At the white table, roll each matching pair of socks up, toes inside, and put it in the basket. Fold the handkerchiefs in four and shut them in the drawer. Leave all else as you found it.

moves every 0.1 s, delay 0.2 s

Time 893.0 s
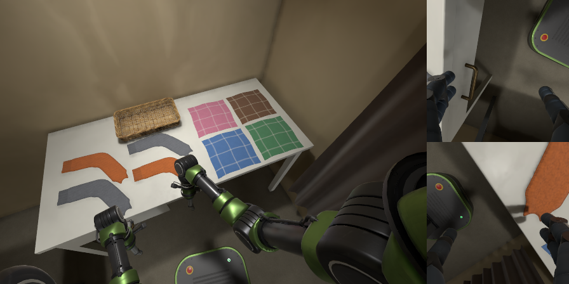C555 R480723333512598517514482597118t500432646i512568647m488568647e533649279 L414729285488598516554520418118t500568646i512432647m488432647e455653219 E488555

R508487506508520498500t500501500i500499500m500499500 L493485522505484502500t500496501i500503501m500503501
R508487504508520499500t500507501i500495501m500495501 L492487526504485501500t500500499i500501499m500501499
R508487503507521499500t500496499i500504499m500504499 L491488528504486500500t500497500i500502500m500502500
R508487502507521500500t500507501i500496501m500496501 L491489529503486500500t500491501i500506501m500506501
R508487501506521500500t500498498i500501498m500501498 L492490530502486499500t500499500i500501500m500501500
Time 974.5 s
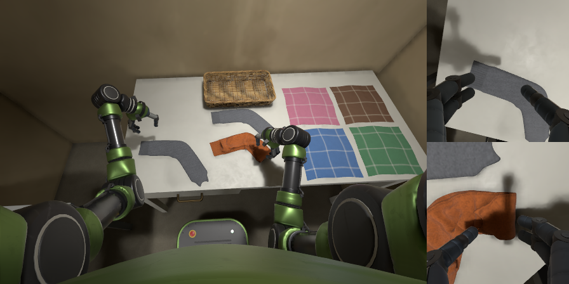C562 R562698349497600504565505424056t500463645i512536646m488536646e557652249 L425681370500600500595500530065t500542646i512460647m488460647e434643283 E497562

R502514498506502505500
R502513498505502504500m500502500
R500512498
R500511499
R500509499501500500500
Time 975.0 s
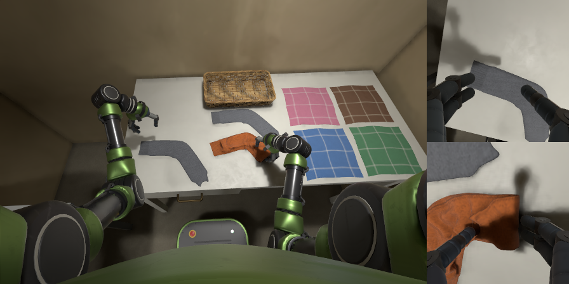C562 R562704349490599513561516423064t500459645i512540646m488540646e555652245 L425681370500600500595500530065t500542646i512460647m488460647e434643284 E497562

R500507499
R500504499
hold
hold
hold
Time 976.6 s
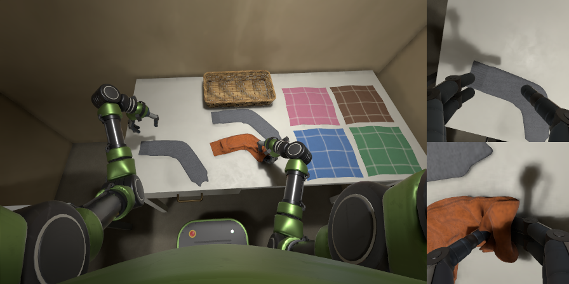C562 R563708347486597518560522423026t500479642i512523645m488522645e554652242 L425681370500600500595500530065t500542646i512460647m488460647e434643283 E497562

R502500497503500502500t500495502i500503501m500503501
R502500497503500502500t500495502
R502500497503500502500i500503501m500503501
R502500497503500503500t500503500i500499501m500500501
R502501496504500503500t500508498i500496500m500496500
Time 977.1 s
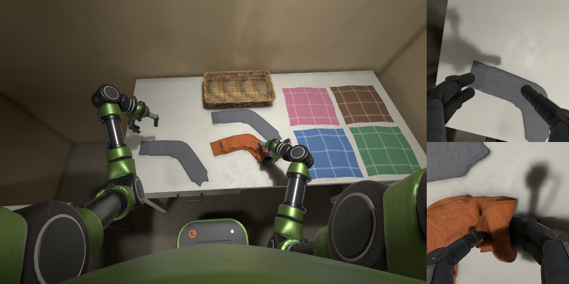C562 R564708347483596521560527424030t500474645i512522645m488522645e553652241 L425681370500600500595500530065t500542646i512460647m488460647e434643284 E497562

R502501496504500503500t500512497i500493499m500493499
R502501497504500503500
R502501497505500504500t500508497i500493498m500493498
R502500497505500504500t500508498i500493498m500493498
R502499497504500503500
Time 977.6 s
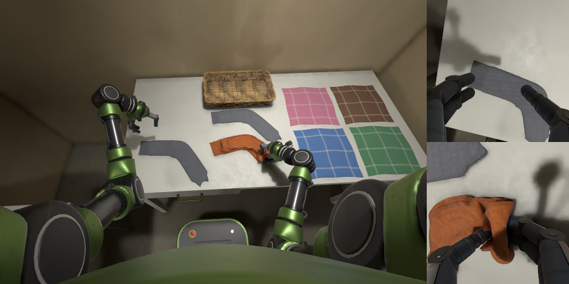C562 R565708346479594527558534426014t500484643i512516645m488516645e552652239 L425681370500600500595500530065t500542646i512460647m488460647e434643284 E497562

R501499499i500495499m500496499
Ri500496500m500497500
Rt500502500i500498500m500498500
Rt500500501i500499501m500500501
Rt500499501i500500501
Rt500499501i500501501m500501501
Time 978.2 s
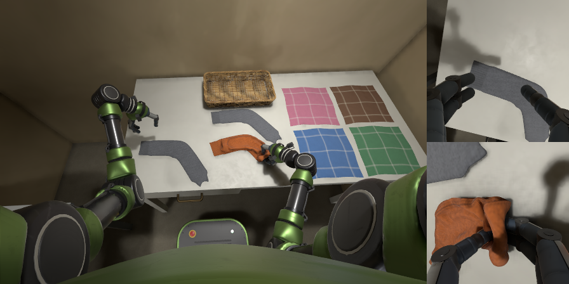C562 R565708345476592531557539428008t500487643i512513645m488512644e551651239 L425681370500600500595500530065t500542646i512460647m488460647e434643284 E497562

Rt500499501
Rt500499501m500501501
hold
hold
hold
Rt500502500i500498500m500498500
Rt500506498i500496499m500496499
Rt500507497i500494498m500494498
Rt500507497i500494498
hold
Rm500496499
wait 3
R500500499499500500500
R500499499498500498500
R499498500496500497500
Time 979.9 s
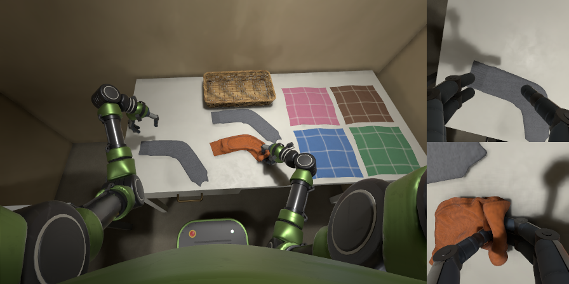C562 R565708345476592531557539428007t500487644i512512646m488511645e551651239 L425681370500600500595500530065t500542646i512460647m488460647e434643284 E497562

R499497501494499495500
R498497501491499493500
R498497502489499491500
R498496502488500490500
R498495502487500490500
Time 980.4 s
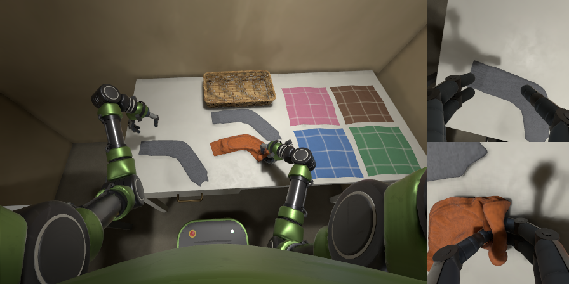C562 R564708346482596522560528425007t500487644i512512646m488511646e552652240 L425681370500600500595500530065t500542646i512460647m488460647e434643284 E497562

R497495502487500489500
R497496502487499489500
R497496503487498489500
R497496503487498490500
R497496503488498490500
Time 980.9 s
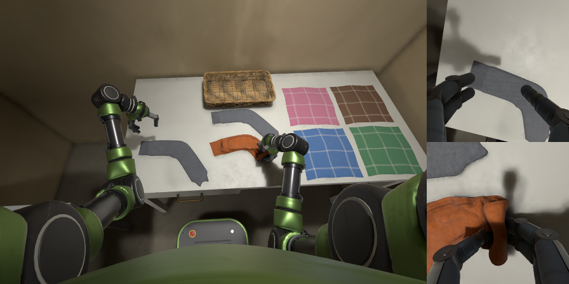C562 R564706346499600502563502423007t500488644i512512646m488511646e556652246 L425681370500600500595500530065t500542646i512460647m488460647e434643284 E497562

R497496503488497489500
R497496502488497489500
R496496502488497490500
R497497502489498491500
R498497502491498493500
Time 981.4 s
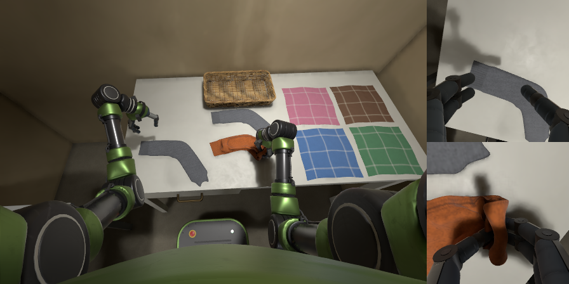C562 R563705347516597483564477427006t500488644i512512646m488511646e557652257 L425681370500600500595500530065t500542646i512460647m488460647e434643283 E497562

R499498501494499495500
R499498500497499497500
R499499499498500498500
hold
hold
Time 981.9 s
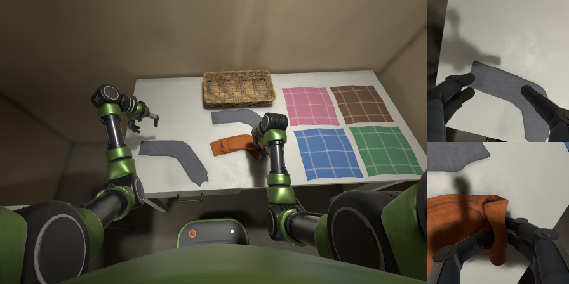C562 R562704348525593473563463432006t500488643i512512646m488511646e557651264 L425681369500600500595500530065t500542646i512460647m488460647e434643283 E497562

hold
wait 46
R500499500498499498500
R499499501496499496500
R497499503493498493500
R496499503491498491500
